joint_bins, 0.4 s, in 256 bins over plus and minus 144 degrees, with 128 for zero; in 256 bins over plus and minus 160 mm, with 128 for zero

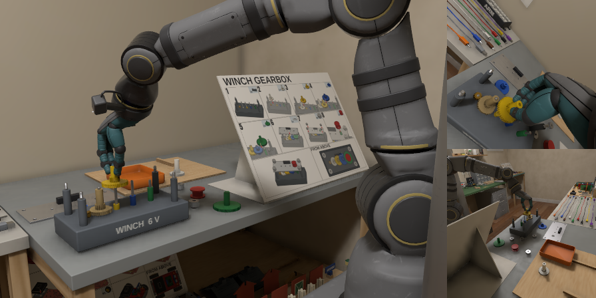R joints -41 5 -11 103 -26 42 46, 480 194 112, 0 0 -100, 100 -1 0, 8, tips 13 29 103, 20 50 104, 5 50 104. Torso joints 387. Base. Camera -160 508 290, 73 -65 -20, -67 -75 -1

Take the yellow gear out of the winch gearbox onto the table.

128 123 128 127 125 138 134 0 128 128 128 128 128 128 128 128 128 128 128 128 128
